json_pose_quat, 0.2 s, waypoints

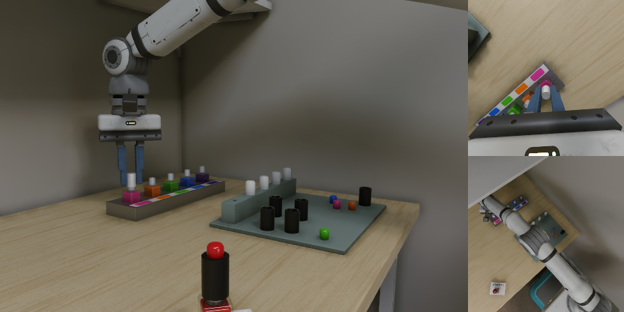R 791 31 71, -1 0 -100, 62 78 0, 17. Camera 239 583 225, 50 -85 -14, -86 -51 1
{"arm": {"position": [0.791, 0.031, 0.071], "rotation": [0.003, -0.331, -0.944, 0.000], "gripper": 0.017}}

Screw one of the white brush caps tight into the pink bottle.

{"arm": {"position": [0.791, 0.031, 0.068], "rotation": [0.003, -0.510, -0.860, 0.002], "gripper": 0.012}}
